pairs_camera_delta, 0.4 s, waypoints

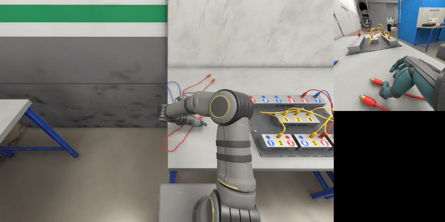R 164 46 774, 45 -2 89, 79 47 -40, 18, tips 14 18 90, 14 61 91, 5 36 63. Base. Head 0 50. Camera 652, 0 -64 -77

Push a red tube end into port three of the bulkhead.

position x=+18 y=+0 z=+36 rotation rx=+0.6 ry=+1.8 rz=+2.9 grip=+1 thumb thumb_x=+0 thumb_y=-1 thumb_z=+0 index index_x=+0 index_y=+0 index_z=+0 middle middle_x=+0 middle_y=+0 middle_z=+0
